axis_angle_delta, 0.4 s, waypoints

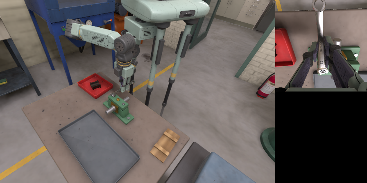R 426 295 104, 0 -2 -100, -25 97 -2, 14. Base. Camera 687 808 620, -42 -60 -69, -86 50 8

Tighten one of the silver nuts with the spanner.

position: -0.3 1.7 0.1; rotation: 0.10 0.01 -0.99 10.6; gripper: 0.0
base: 0.0 0.0 0.0
